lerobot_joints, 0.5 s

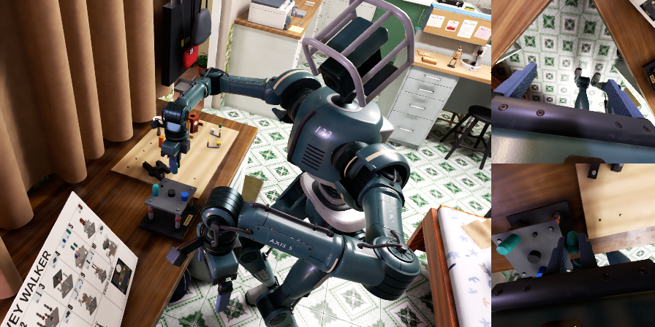R joints 73 49 -75 106 80 -95 94, 447 -217 155, -1 0 -100, -63 -78 0, 19. L joints 106 53 -95 89 99 -98 36, 496 310 292, 0 0 -100, 0 -100 0, 110. Torso joints 374. Base. Camera 672 685 930, -37 -69 -62, -92 37 15
{"right_j1.pos": 73.2, "right_j2.pos": 49.1, "right_j3.pos": -75.1, "right_j4.pos": 105.6, "right_j5.pos": 80.4, "right_j6.pos": -94.9, "right_j7.pos": 93.6, "right_grip.pos": 17, "left_j1.pos": 106.0, "left_j2.pos": 53.4, "left_j3.pos": -94.7, "left_j4.pos": 88.8, "left_j5.pos": 99.4, "left_j6.pos": -98.4, "left_j7.pos": 35.7, "left_grip.pos": 100, "t1.pos": 373.8, "forward.pos": 0.0, "left.pos": 0.0, "turn_left.pos": 0.0}

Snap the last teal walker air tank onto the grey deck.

{"right_j1.pos": 75.2, "right_j2.pos": 36.7, "right_j3.pos": -75.5, "right_j4.pos": 91.0, "right_j5.pos": 78.6, "right_j6.pos": -95.6, "right_j7.pos": 91.1, "right_grip.pos": 0, "left_j1.pos": 106.0, "left_j2.pos": 53.5, "left_j3.pos": -94.7, "left_j4.pos": 88.8, "left_j5.pos": 99.4, "left_j6.pos": -98.4, "left_j7.pos": 35.7, "left_grip.pos": 100, "t1.pos": 373.9, "forward.pos": 0.0, "left.pos": 0.1, "turn_left.pos": 0.0}
